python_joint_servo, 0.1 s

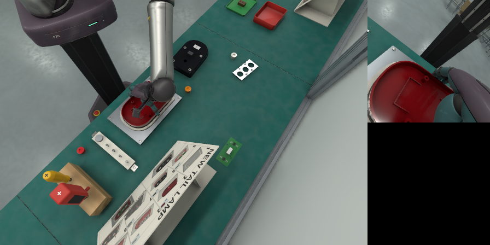R joints -68 93 -59 93 67 86 138, 359 130 40, -1 0 -100, -91 -41 1, 96, tips 16 -25 116, 21 117 118, 5 117 120, -12 117 117, -28 107 101. Torso joints 827. Base. Camera 773 98 753, -34 18 -92, 47 88 0
arm.servo_j([-1.195, 1.619, -1.032, 1.629, 1.168, 1.494, 2.405])
arm.gripper.move(0.096)
arm.move_thumb(0.016, -0.025, 0.116)
arm.move_index(0.021, 0.117, 0.118)
arm.move_middle(0.005, 0.117, 0.120)
arm.move_ring(-0.012, 0.117, 0.117)
arm.move_little(-0.028, 0.107, 0.101)
torso.move(0.827)
base.move(0.000, 0.000, 0.000)

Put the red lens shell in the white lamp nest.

arm.servo_j([-1.191, 1.634, -1.019, 1.613, 1.176, 1.485, 2.415])
arm.move_thumb(0.012, -0.018, 0.118)
arm.move_index(0.021, 0.105, 0.123)
arm.move_middle(0.005, 0.108, 0.122)
arm.move_ring(-0.012, 0.109, 0.119)
